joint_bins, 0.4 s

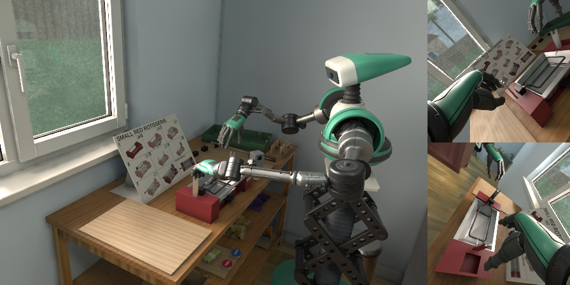R joints 54 29 -40 104 65 -78 -12, 502 -25 226, 7 7 -99, 45 89 10, 96, tips 15 -12 123, 21 101 126, 4 106 125, -13 106 122, -28 101 104. L joints 47 82 -52 98 132 -33 -57, 534 328 202, 31 -29 -90, -68 59 -43, 26, tips 15 -39 125, 21 -80 126, 4 -80 125, -12 -81 122, -28 -83 109. Torso joints 292. Base. Camera 276 1390 789, 20 -91 -37, -97 -24 5

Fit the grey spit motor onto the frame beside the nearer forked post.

80 176 170 175 154 140 153 215 128 137 129 128 122 129 128 118 128 128 118 129 128 120 131 128 128 128 128 128 128 128 69 128 128 128 128 128 128 128 128 128 128 128 128 128 128 128 128 128 128 128
